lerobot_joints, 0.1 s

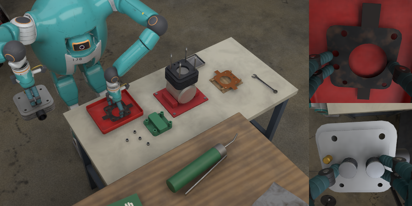R joints 113 91 -64 102 113 -110 43, 437 -344 374, -5 0 -100, 100 -1 -5, 56, tips 0 -38 145, 12 36 147, -12 35 147. L joints 113 34 -108 107 -94 57 95, 394 18 26, -1 1 -100, 100 -2 -1, 84, tips 0 51 146, 12 -50 147, -12 -50 147. Torso joints 422. Base. Camera 1465 -461 1374, -55 37 -75, 56 83 -1
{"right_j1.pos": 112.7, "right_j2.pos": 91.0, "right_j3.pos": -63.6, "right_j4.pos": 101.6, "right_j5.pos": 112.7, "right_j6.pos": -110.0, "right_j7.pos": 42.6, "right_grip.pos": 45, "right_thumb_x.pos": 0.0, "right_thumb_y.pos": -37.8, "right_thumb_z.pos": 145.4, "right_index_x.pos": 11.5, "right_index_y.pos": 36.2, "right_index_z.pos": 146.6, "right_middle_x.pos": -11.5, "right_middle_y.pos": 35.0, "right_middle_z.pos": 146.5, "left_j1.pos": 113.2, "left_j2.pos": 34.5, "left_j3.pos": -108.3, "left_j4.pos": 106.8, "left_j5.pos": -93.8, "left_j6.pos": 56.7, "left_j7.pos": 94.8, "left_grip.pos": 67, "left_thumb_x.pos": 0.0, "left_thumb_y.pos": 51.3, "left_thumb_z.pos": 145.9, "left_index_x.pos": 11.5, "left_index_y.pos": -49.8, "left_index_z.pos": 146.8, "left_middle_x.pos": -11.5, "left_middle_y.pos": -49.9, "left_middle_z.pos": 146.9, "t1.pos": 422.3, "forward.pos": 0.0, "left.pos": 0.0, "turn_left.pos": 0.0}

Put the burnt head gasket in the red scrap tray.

{"right_j1.pos": 113.1, "right_j2.pos": 90.8, "right_j3.pos": -63.5, "right_j4.pos": 101.2, "right_j5.pos": 113.0, "right_j6.pos": -110.7, "right_j7.pos": 42.8, "right_grip.pos": 33, "right_thumb_x.pos": 0.0, "right_thumb_y.pos": -10.5, "right_thumb_z.pos": 137.5, "right_index_x.pos": 11.5, "right_index_y.pos": 13.2, "right_index_z.pos": 140.6, "right_middle_x.pos": -11.5, "right_middle_y.pos": 13.8, "right_middle_z.pos": 141.6, "left_j1.pos": 112.7, "left_j2.pos": 34.2, "left_j3.pos": -108.6, "left_j4.pos": 106.6, "left_j5.pos": -94.5, "left_j6.pos": 56.4, "left_j7.pos": 95.1, "left_grip.pos": 55, "left_thumb_x.pos": 0.0, "left_thumb_y.pos": 24.7, "left_thumb_z.pos": 143.4, "left_index_x.pos": 11.5, "left_index_y.pos": -28.9, "left_index_z.pos": 145.4, "left_middle_x.pos": -11.5, "left_middle_y.pos": -28.6, "left_middle_z.pos": 145.5, "t1.pos": 422.7, "forward.pos": 0.0, "left.pos": 0.2, "turn_left.pos": 0.0}
